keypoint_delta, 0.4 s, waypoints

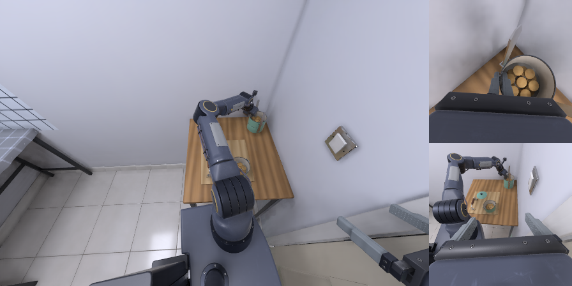R 309 312 51, -13 59 79, 98 -2 19, 110. L 259 675 769, 39 83 41, 72 0 -69, 5. Base. Head 80 53. Camera 775, 0 80 60, 100 0 0

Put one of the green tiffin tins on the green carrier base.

R500500500500500500500500500 L500500500513500487485501513 B500500500
